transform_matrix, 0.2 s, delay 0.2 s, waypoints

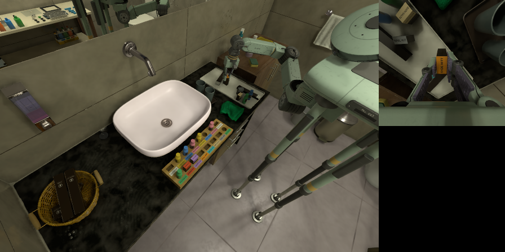R 676 32 136, 0 0 -100, 48 87 0, 20. Base. Camera 38 905 864, 46 -42 -78, -60 -80 7
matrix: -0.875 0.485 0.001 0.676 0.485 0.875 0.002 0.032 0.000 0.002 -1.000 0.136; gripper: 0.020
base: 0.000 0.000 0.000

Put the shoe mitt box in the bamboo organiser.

matrix: -0.795 0.607 0.010 0.626 0.607 0.794 0.035 0.106 0.013 0.034 -0.999 0.179; gripper: 0.017
